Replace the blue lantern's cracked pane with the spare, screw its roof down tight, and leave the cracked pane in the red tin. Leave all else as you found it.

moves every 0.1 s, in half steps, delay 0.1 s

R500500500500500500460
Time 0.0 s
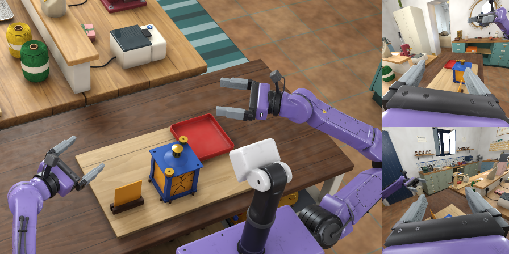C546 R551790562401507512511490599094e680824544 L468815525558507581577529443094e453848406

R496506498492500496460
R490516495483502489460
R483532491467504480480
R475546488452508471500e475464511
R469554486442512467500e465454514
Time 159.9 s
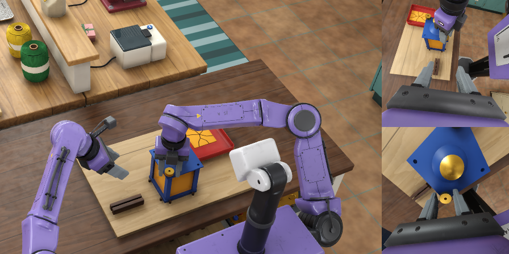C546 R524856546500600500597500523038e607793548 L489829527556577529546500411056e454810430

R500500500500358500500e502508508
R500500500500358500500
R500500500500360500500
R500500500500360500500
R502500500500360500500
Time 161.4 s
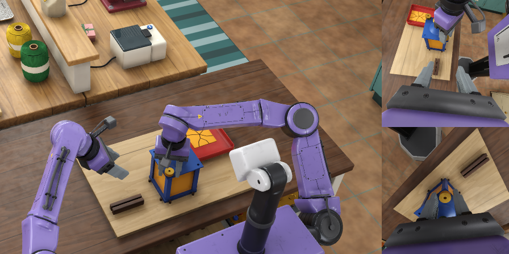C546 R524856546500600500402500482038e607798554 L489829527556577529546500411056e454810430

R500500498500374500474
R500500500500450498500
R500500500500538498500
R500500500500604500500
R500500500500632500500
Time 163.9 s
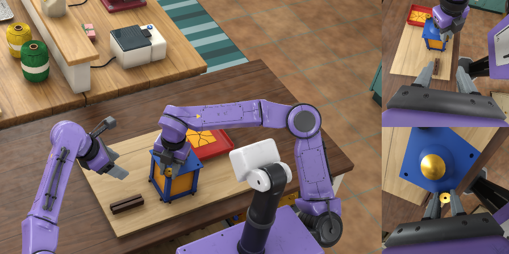C546 R523856546500600500585500447025e607790546 L489829526556577529546500411056e454810430

R502500504500642500500
R502500504500642500500
R502500504500640500500
R502500502500634498500
R502500502500596498500
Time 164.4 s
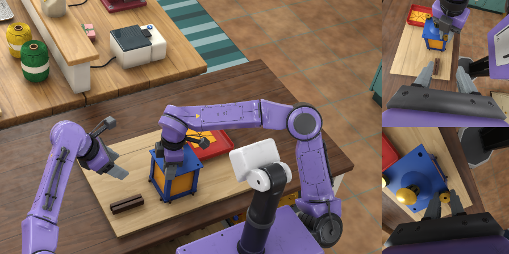C546 R523856546500600500499500400025e606787541 L489829526556577529546500411056e454810430

hold
R502500502500518500500
hold
hold
hold
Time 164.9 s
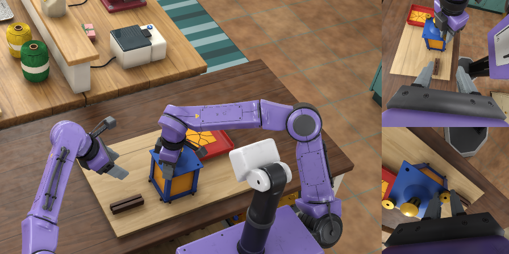C546 R523856546500600500477500403025e606786540 L489829526556577529546500411056e454810430

R502500502500456500513
R502500502500412500500e503508512
R502500500500378500500
R502500500500368500500
R500500500500366500500
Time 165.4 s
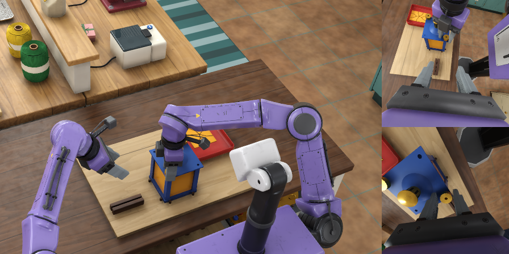C546 R524856546500600500534500406038e607788543 L489829527556577529546500411056e454810430

R500500500500366500500
R500500500500366500500
R500500500500366500500
R500498500502366500500
R500500500502366500500
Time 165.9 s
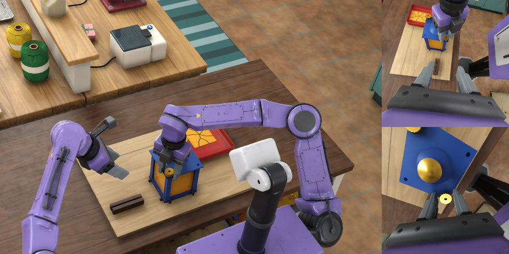C546 R524856546500600500597500476038e607792547 L489829527556577529546500411056e454810430

R500500500500366500500
R500500500500366500500e501510510
R500500500500366500500
R500500500500366500500
R500500498500366500500
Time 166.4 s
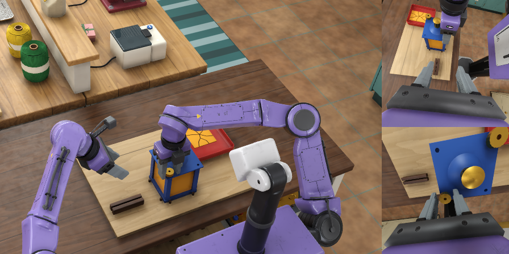C546 R524856546500600500574500567038e607794550 L489829527556577529546500411056e454810430

R500500500500366500500
R502500500500366500500
R502500500500366500500
R500500500500366500500
R500500500500366500500
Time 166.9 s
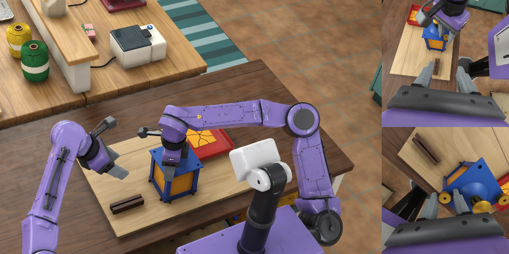C546 R524856546500600500486500599038e607797552 L489829527556577529546500411056e454810430

R500500500500366500500e500504504
R500500500500366500500
R500500500500366500500
R500500500500366500500
R500500500500366500500
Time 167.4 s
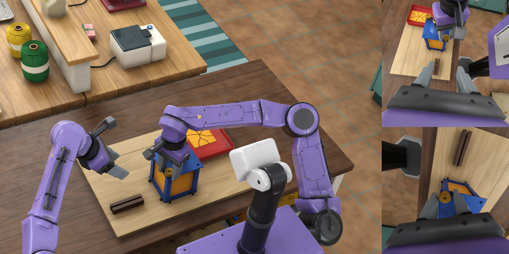C546 R524856546500600500410500543038e607798553 L489829526556577529546500411056e454810430

R500498500500380500474
R502500500500452500500
R502500500500534500500
R502500500500598500500
R500500500500622500500e498490492
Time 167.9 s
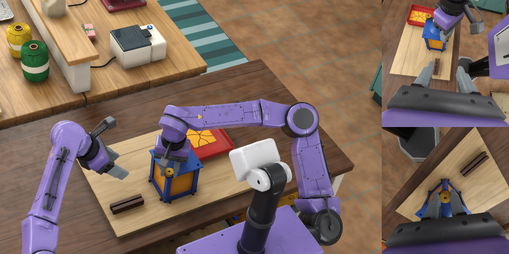C546 R524856546500600500403500523026e608798554 L489829526556577529546500411056e454810430

R500500500500630500500
R500500500500630500500
R500500500498632500500
R500500500498632500500
R500500502498632500500
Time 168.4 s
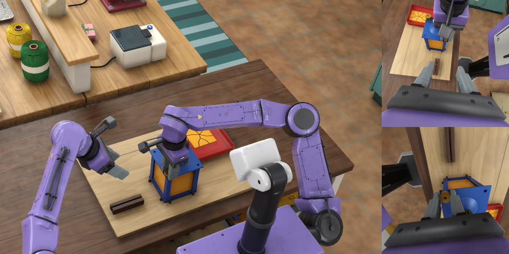C546 R524856546500600500462500592026e608797553 L489829526556577529546500411056e454810430

R500500502500632500500e499488490
R500500502500630500500
R500500502500630500500
R500500502500632500500
R500500504500632500500
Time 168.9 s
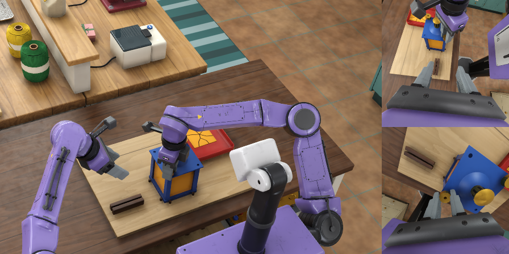C546 R524856546500600500553500584026e608795551 L489829526556577529546500411056e454810430

R500500504500632500500
R500500504500630500500e499488486
R500500504500632500500
R500500504500628500500
R500500504500608500500
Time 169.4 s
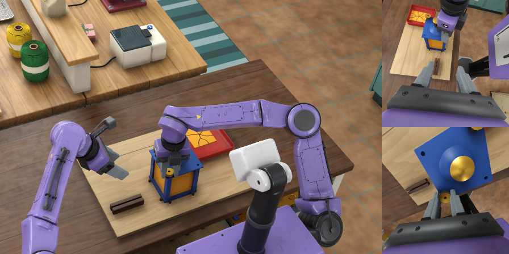C546 R524856546500600500600500505026e607792548 L489829526556577529546500411056e454810430

R502500504500584500500
R502500504500566500500
R502500504500558500500
R502500504500556500500
R502500504500554500500e501490488
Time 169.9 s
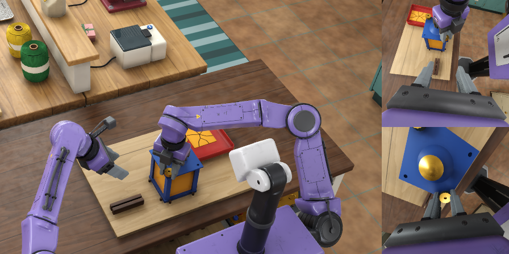C546 R523856546500600500589500454026e607791547 L489829526556577529546500411056e454810430

R502500502500544500500
R502500502500534500500
R502500502500526500500
R500500500500492500500
hold
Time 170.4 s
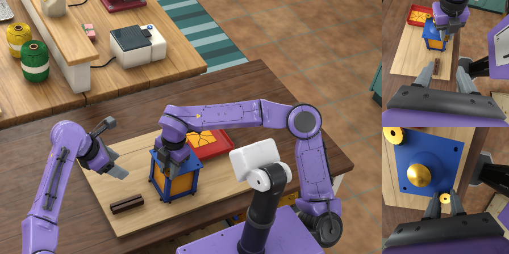C546 R524856546500600500577500436025e607790545 L489829526556577529546500411056e454810430

hold
hold
hold
R500500500500512500500
R500500500500526500500
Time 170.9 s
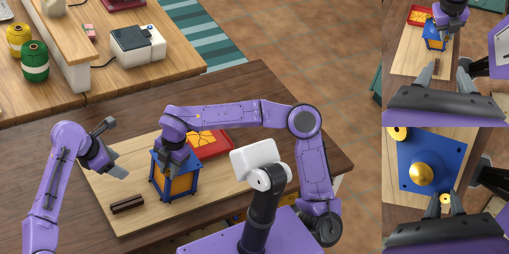C546 R524856546500600500580500440025e607790546 L489829527556577529546500411056e454810430

R500500500500528500500
hold
hold
hold
hold
R500500500500502500517
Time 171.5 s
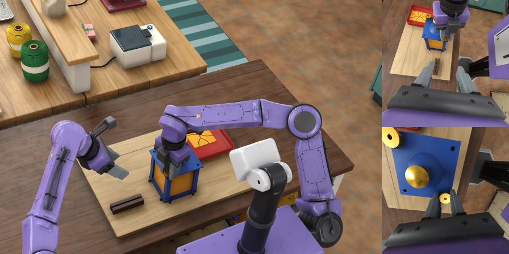C546 R524856546500600500573500432025e607790545 L489829527556577529546500411056e454810430

hold
hold
hold
R500490500502494502500
R500476502506482504500
R498454504512464509500
